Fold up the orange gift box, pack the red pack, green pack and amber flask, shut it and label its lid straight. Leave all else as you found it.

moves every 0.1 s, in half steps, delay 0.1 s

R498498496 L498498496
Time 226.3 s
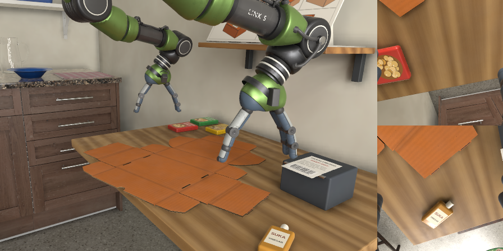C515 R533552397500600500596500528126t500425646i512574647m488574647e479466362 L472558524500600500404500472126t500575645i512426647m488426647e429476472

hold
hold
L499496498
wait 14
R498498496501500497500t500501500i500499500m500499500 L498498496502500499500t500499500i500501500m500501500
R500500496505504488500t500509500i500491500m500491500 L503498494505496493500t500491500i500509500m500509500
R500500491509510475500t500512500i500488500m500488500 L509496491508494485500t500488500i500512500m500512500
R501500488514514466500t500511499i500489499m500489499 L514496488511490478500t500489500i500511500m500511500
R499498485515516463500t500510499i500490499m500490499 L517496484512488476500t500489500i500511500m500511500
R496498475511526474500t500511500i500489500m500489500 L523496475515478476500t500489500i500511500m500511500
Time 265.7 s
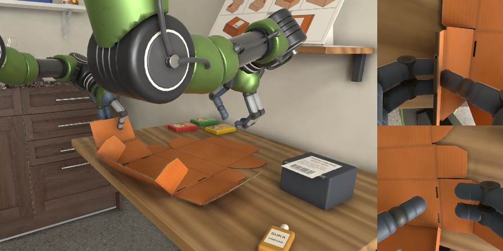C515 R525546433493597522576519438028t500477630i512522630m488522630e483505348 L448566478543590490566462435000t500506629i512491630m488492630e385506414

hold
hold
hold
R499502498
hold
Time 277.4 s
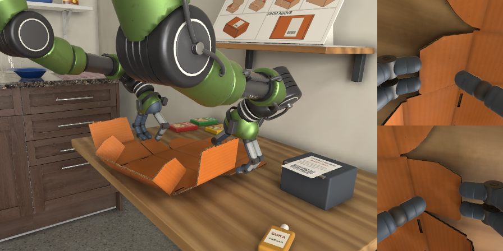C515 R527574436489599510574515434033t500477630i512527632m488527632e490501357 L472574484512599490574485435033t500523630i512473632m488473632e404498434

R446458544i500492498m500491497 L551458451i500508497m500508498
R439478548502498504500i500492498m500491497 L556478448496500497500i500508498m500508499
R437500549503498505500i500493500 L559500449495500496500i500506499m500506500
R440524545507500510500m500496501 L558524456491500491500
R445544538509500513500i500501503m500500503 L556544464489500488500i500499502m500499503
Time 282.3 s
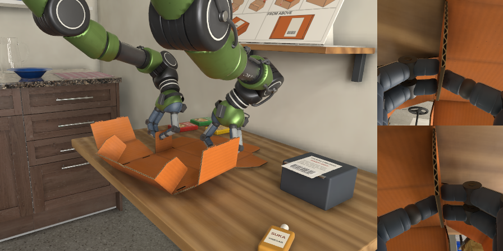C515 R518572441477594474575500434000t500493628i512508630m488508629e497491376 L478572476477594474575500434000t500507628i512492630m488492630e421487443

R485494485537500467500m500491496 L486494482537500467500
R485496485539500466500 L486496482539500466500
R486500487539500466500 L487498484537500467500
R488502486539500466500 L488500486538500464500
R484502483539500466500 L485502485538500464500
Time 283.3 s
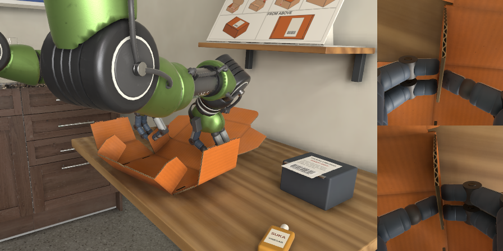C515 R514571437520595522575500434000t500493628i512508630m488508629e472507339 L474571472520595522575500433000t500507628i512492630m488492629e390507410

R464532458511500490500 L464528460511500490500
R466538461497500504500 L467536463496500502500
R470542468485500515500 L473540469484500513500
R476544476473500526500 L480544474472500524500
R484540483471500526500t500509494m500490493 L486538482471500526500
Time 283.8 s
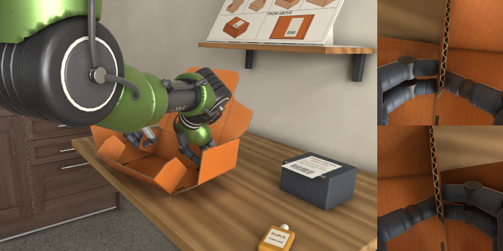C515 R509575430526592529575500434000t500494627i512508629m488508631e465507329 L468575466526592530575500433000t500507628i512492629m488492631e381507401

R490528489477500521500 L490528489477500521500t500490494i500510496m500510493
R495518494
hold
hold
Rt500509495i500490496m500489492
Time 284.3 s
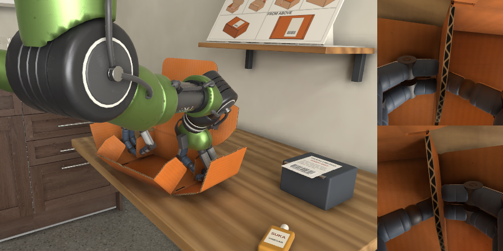C515 R507579428516597518575500433000t500494627i512508629m488508631e468507334 L466579463516597518575500434000t500506627i512492629m488492631e385507405

hold
L499500498500500500500
hold
Lt500491495m500511492
L500500500
L499498498500500500500
Rt500508496m500488491
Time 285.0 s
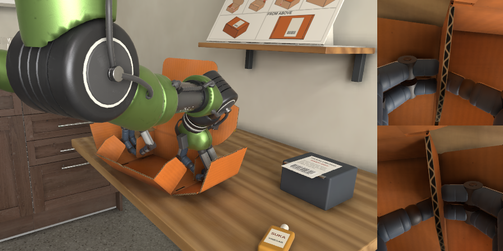C515 R507579428516597518575500434000t500494627i512508629m488508631e468507334 L466579463516597518575501434000t500507628i512492629m488492631e385507405

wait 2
L499500498t500493496i500507497m500509494
L499504498498500501500t500498499i500503499m500503498
L499506498496500502500t500501500i500499500m500499500
Lt500502500i500498500m500498500
R498508496 L499506498t500503500i500497500m500497500
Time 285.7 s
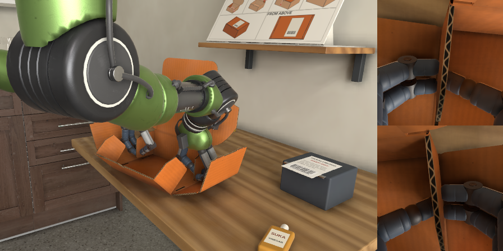C515 R507579428516597518575500434000t500493627i512508629m488508631e468507334 L466579463516597518575500434000t500508628i512492630m488491631e385507405

Ri500491497m500488490 Lt500504500i500496500m500496500
Lt500513501i500488501m500488500
Lt500520501i500480501m500481500
Li500484501
Lt500510500m500486499
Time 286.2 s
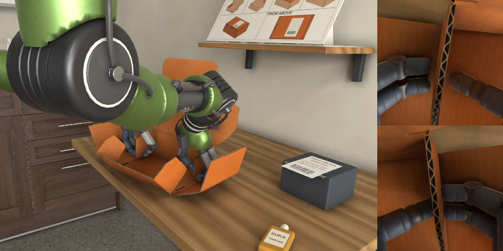C515 R507579428516597518575500434000t500493627i512508629m488508630e468507334 L466580463515597517575500434024t500521629i512480631m488480631e385507405

Lm500490499
hold
hold
Rt500508497m500487489
L497492499m500500501
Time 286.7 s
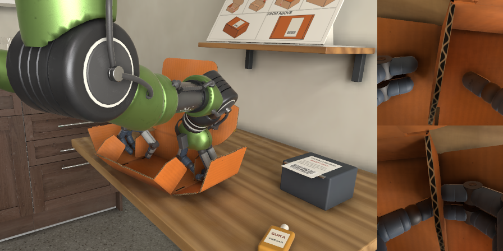C515 R507579428516597518575500434000t500493627i512508629m488508630e468507334 L466580463515597517575500434046t500531629i512470631m488466629e385507405

L494454497495502498500
L487408493487502498500m500502501
L484372490482502496500m500504500
L479362482479502495500
L474388455473504496500
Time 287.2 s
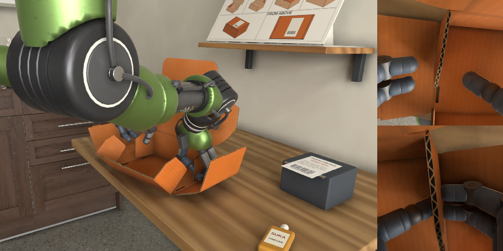C515 R507579428516597518575500434000t500493628i512508630m488508630e468507334 L465567462517598511574495433045t500531629i512470631m488468630e384507404

L471420423469504496500
L466456391462504497500
L467482382461502498500
L475510405468502499500
L488532443
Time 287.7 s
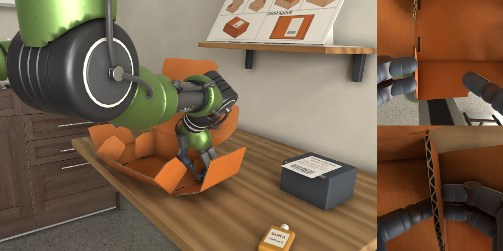C515 R507579428516597518575500434000t500493628i512508630m488508630e468507334 L459554445519598489573479435044t500531629i512470631m488470630e379507399

L505538484
L519536510496500500500
L528526528
L533518537
L534520539m500499502
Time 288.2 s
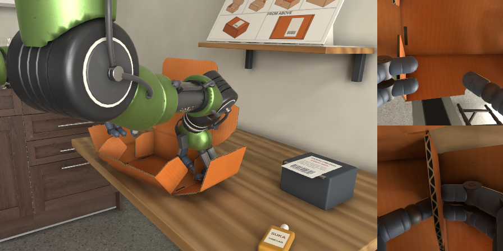C515 R507579428516597518575500434000t500493628i512508630m488508630e468507334 L461560443519597483572475436043t500531629i512470631m488472629e379507399

L534522539501500497500
L532526535503500494500m500497503
L528526533509500491500
L524528524513500486500m500495503
L517526516515500485500m500495503
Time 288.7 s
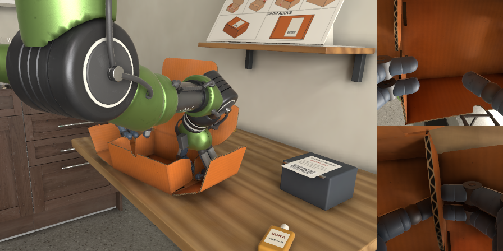C515 R507579428516597518575500434000t500493628i512508630m488508630e468507334 L467564451521597485572474435043t500531629i512470631m488472630e386507406

L515524503
L513520495507500492500m500496503
L510518493
hold
Rt500508497m500487489 L503516496i500497502
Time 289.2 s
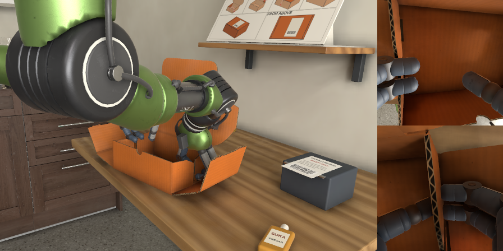C515 R507579428516597518575500434000t500493628i512508630m488508630e468507334 L471566452526596492570475433042t500531629i512473629m488471630e385507406

Li500496502
Li500495503m500495503
L499516498498500496500
Li500495503
Li500494503
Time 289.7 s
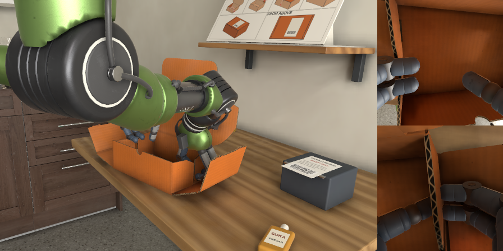C515 R507579428516597518575500434000t500493628i512507630m488507629e468507334 L471566452526596493571476433042t500531629i512472629m488471630e385507405

R500500500500500500500 Lm500494503
Li500494503
Li500494504
Li500493504m500494503
R500500500500500500500
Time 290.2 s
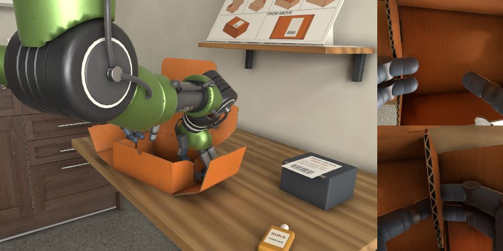C515 R507579428517597518575500434000t500492629i512507630m488507629e468507334 L471566452526596494571476433043t500531629i512471630m488470631e385507405

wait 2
Li500494504
Rt500509495i500493496m500488490
R498504501498500501500t500504498i500496498m500494496 Li500494504
R497508499497500504500t500499500i500500501m500500501 Lm500497502
R497510499t500498500i500502500m500502500 Li500494504
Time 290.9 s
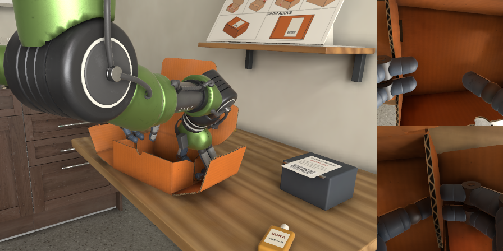C515 R507579428517597518575500434000t500492629i512507630m488507629e468507333 L471565452526596494571477433044t500531629i512470631m488469631e385507405

R499510498497500504500t500497500i500503500m500503500
Rt500497500i500504500m500504500
R500502500t500491500i500509500m500510501 Lm500498502
Rt500484500i500516500m500519501
Rt500482500i500518500m500522500
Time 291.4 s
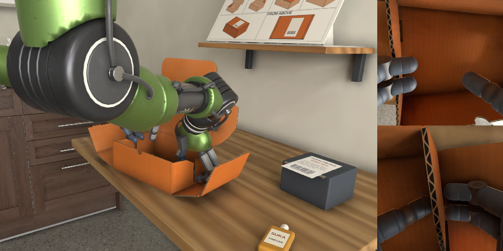C515 R506580427515597517575500434013t500484630i512514631m488514629e468507334 L471565452526596494571477433044t500531629i512470631m488469631e385507405

Rm500524499 Lm500498502
Rt500494500m500519499
Rm500514500
Lm500498501
Rm500503502
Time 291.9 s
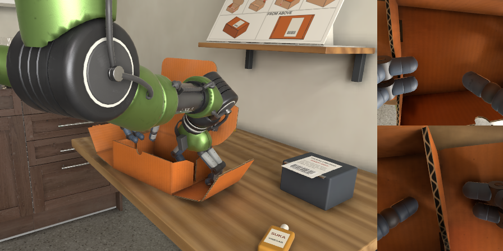C515 R506580427515597517575500434049t500469630i512530631m488541628e468507334 L471565452526596494571477433044t500531629i512470631m488470631e385507405

Rm500499502
R500472496504500503500m500497502
R499428489507498505500m500495502 Lm500497501
R497386481511496508500m500493501
R497362477512494510500m500492500
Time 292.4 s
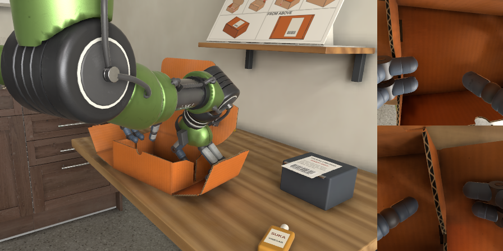C515 R506575427514597519575502434048t500469630i512530631m488538631e468507333 L471566452526596494571477433044t500531629i512470631m488470631e385507405

R498358474514494510500m500493500
R501358472514494510500
R518384461514496510500
R544422446512496510500
R573468428511496508500
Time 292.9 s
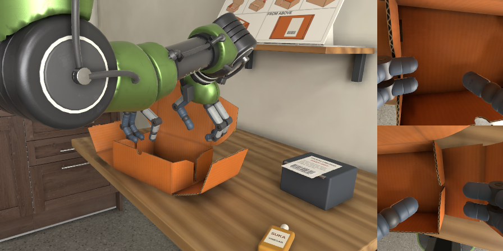C515 R507548421507595529577514437044t500469630i512530631m488530631e464507327 L471566452526596494571476433044t500531629i512470631m488470630e385507405

R596500416510496506500
R607520410508498503500
R612534408506498499500
R606546413505500497500 Lm500497502
R595560423
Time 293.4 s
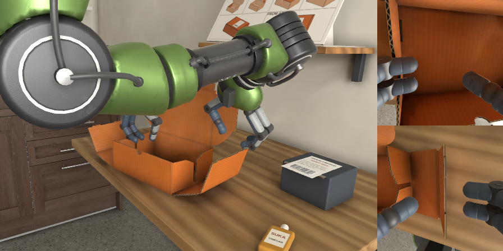C515 R525549405503593535578520440044t500469630i512530631m488530631e464507329 L471566452526596494571476433044t500531629i512470631m488470630e385507405

R571584445501500497500 L498516501
R540612468
R510622493499500498500
R488618511500500500500
R468584530505498504500
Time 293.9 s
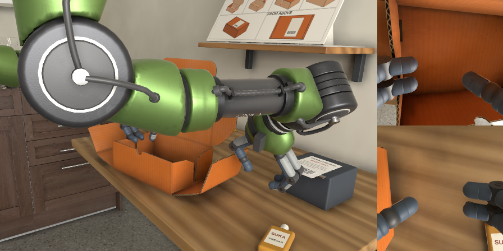C515 R536567396504593537578521441044t500469630i512530631m488530631e469507332 L471566452526596494571476433044t500531629i512470631m488470630e385507405

R452544546509496509500 Lm500497502
R441502556516492517500
R440474558522490525500
R438458559523488526500
R437454560519490524500 Li500495503
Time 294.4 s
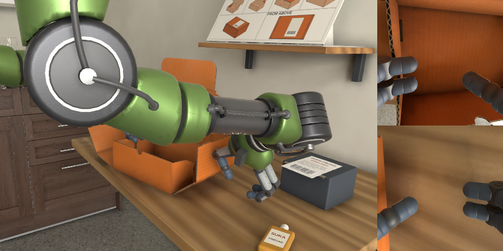C515 R526573405494589545578532446044t500469630i512530631m488530631e469507333 L471565452526596494571476434044t500531629i512470631m488470631e385507405

R429456562509494518500
R423458560501496515500
R420464562497498511500
R418470563t500499500
R419488565497500504500
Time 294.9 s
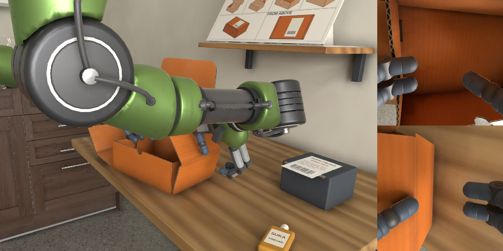C515 R512564417482586548575543451043t500470629i512530631m488530631e468507332 L471566452526596494571476434044t500531629i512470631m488470631e385507405

R423510565
R441520551t500498501
R463520533
Rt500498501
hold
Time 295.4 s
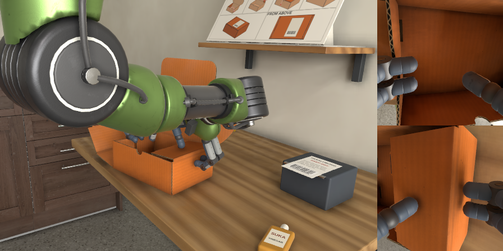C515 R500565427481586547575544450044t500469629i512530631m488530631e466507331 L471565452526596494571476433044t500531629i512470631m488470631e385507405

hold
hold
R499502503
R498504501499500498500i500495500m500494500
R498510501496504488500i500488500m500487500
R500516500493506479500i500491500m500491500
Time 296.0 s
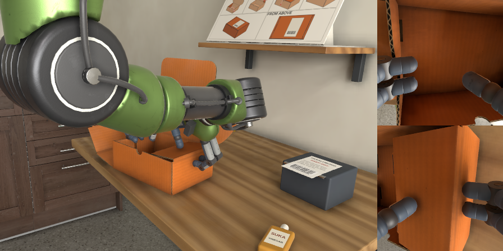C515 R500566427481586547575543450044t500468630i512529631m488529631e466507331 L471565452526596494571476433044t500531629i512470631m488470631e385507405

R496522500490510472500t500505498i500499498m500499498
R496526500489510470500t500506498i500503499 Li500496502
R498526501490512467500t500508498i500500499m500501499
R504526500491512466500t500505500m500498500
R511526499495512464500
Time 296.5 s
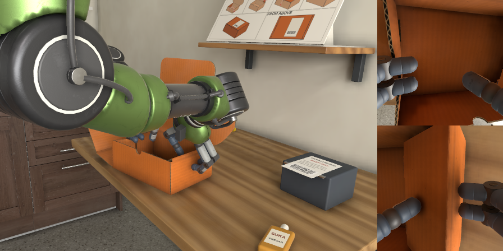C515 R500570427500591542578526443034t500473628i512525630m488525630e463507327 L471566452527596494571476433044t500531629i512470631m488470631e385507405

R511522499496510471500i500498500m500497500
Rt500502500i500497500
R504508500500504491500m500498500
Rt500502500
Rt500503500i500499500m500498500
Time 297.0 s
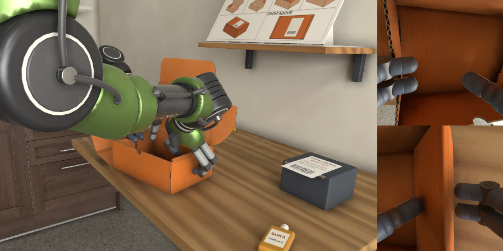C515 R502573426516590540578513438029t500475628i512522630m488521630e461507323 L471566452527596494571476433044t500531629i512470631m488470631e385507405

Ri500499500 Lm500496502
R500500500i500498500 L500500500500500500500
Rt500503500m500498500
Rt500504499i500498500
Rt500505498i500497499m500497499 L500502500
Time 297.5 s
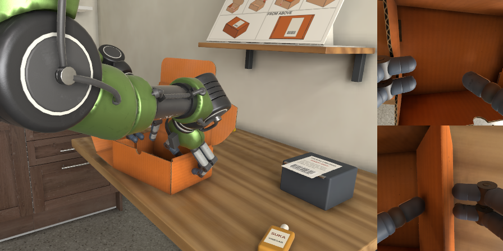C515 R502573427517590540578513438025t500477628i512520630m488519630e461507322 L471565452526596495571477433046t500531629i512468632m488468632e385507405

Rt500505498i500497499m500496499 Li500498501m500499500
Rt500505498i500496499 Li500499501m500501500
Rt500505498m500496499
R504508498499504489500t500506498i500496499m500495499 L499510498496500497500i500500501m500502499
R510520497500508478500i500496499 L499518498494502497500
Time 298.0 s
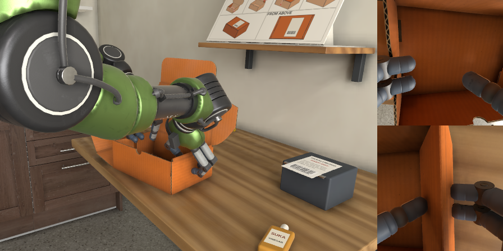C515 R502573426517590540578513438020t500480628i512517630m488517630e461507322 L471565452526596494571477433046t500531629i512468632m488468632e385507405

R514528497499510471500t500506498i500496499 L499520498i500501500m500502499
R516534496500508473500t500506498i500496499m500496499 L499520498494502497500
R517538498502506478500 Li500497501
R515538499504504487500 Li500496502
R512530498504502491500 Li500495503
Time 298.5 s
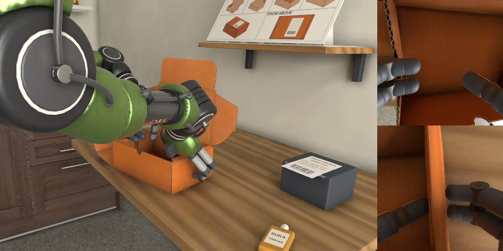C515 R504577426533586539575501434013t500483626i512513628m488513629e461506320 L471566452527596493570475433041t500531629i512473629m488472629e385507406

Li500493504m500497502
Rt500506498i500498499m500498499 Lm500496502
Li500492505m500496503
Rt500506499i500498500m500498500 Li500492505m500495503
Rt500505499 Li500491505
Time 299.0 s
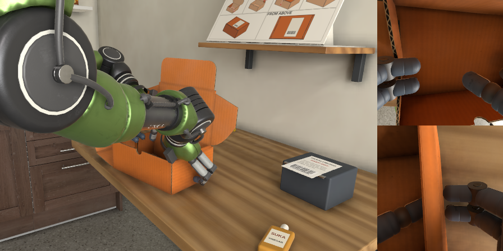C515 R505579426535585539575500434010t500484626i512511628m488511628e461506320 L471566452527596493570475433041t500531629i512473629m488472630e385507406

Rt500504500i500500501 Li500491505
R503502501500500500500 L503502501500500500500i500491505m500495502
Li500490505
R503502501t500504499 L503502501m500496502
Rt500505498i500498499m500498499
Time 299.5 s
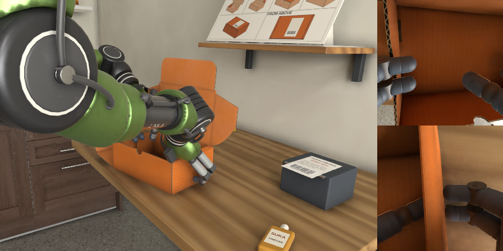C515 R505579426535585539575500433009t500485627i512511629m488511629e461507320 L471565452527596494570476433046t500531629i512467632m488468632e385507405

Rm500497499 Li500496502
Rt500503499i500499500m500499500 Li500499501m500501499
R502504499t500501501i500501501m500500501 L499510498i500501500m500502499
R504508498502500499500t500500501m500501501 L498518496492502497500m500503499
R505510497504500498500t500500501i500501501 L498522496i500502500m500502499
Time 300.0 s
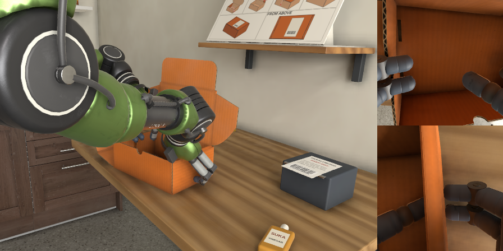C515 R505579427535585539575500434009t500485628i512512629m488511629e461507320 L471565452527596494570476433047t500531629i512466632m488468632e385507405

Rt500500501i500501501m500501501 Li500501500
Rt500500501
Rt500499501i500503501m500504501
hold
Li500496503m500499501
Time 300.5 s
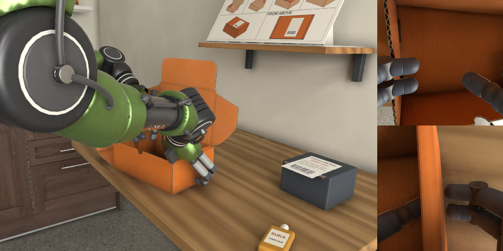C515 R505579426535585539575500433013t500483630i512513630m488514630e461506320 L471566452527596492570475433043t500531629i512472629m488471630e386507406

hold
Ri500501500 Li500495504
R501500502500500500500 L501500502500500500500
Li500494504m500498502
Li500494504
Rt500502499
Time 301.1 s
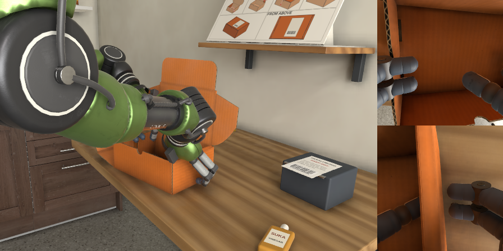C515 R506579426535585539575500433016t500482630i512515631m488515631e461507320 L471565452526596493570476433044t500531629i512470631m488470631e386507406

Lm500501499
L499504498i500498501m500501499
R499504498 L499508498
R499506498t500502499 L497514495496500497500i500499500
R500510496501500497500 L495520494494500497500
L495520494i500499500
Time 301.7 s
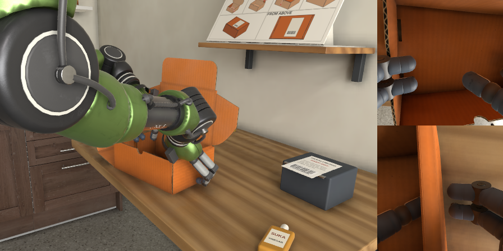C515 R506579426535585539575500433016t500483630i512515631m488515631e461506320 L472565452527596493570476433045t500531629i512469632m488470631e385507406

Rt500502499
R499508498 Li500498502
hold
Rt500502499 Lm500498502
hold
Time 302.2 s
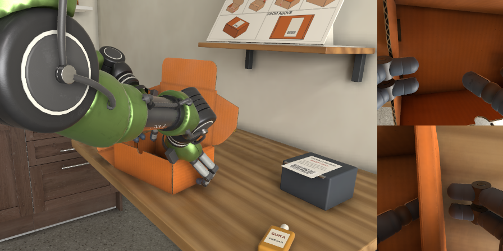C515 R506579426535585539575500433015t500483629i512515631m488515631e461506320 L471566452527596493570475433043t500531629i512471630m488471629e386507406

L497518495495498498500i500496503
Rt500501500i500495500m500495500 Lm500497502
Rt500500501
Rt500499500i500495500m500495500 Li500495503m500497502
Rt500500499i500495500m500495500
Rt500500499i500495500m500495500
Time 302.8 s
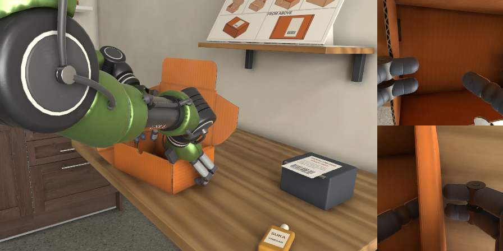C515 R506580426535585539575500433011t500482630i512510631m488511631e461507320 L472566452527596493570476433043t500531629i512471630m488471630e386507406

Ri500495500m500495500 Li500495503m500497502
Rt500503499i500499499m500499499 Lm500497502
Rt500506497i500497497m500497497 Lm500497503
Rt500509495i500495496m500495496 Li500495503
hold
Ri500494497m500494497 Li500495503
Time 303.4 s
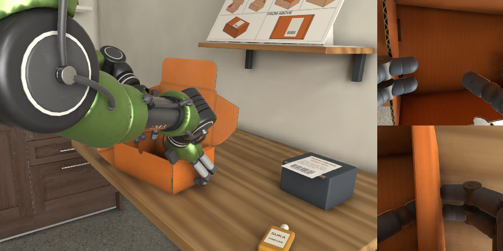C515 R506580426535585539575500433006t500485628i512508630m488508630e461507320 L472566452526596493570476433044t500531629i512470631m488470631e386507406

R501508502t500506497
R501512502
R501518502
R501522502
R501528502 Li500497502m500499501
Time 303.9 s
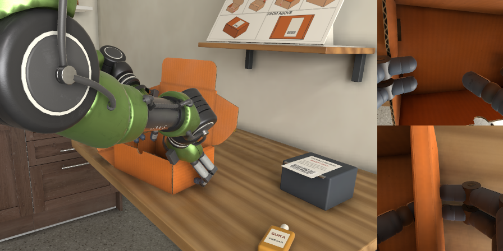C515 R506580426535585539575500433005t500485628i512507630m488507630e461507321 L472566452526596493570476433045t500531629i512469631m488469631e386507406

R501530502
R501532502 Li500498502
Lm500499501
Li500498501
R501532502 Li500498501
Lm500499501
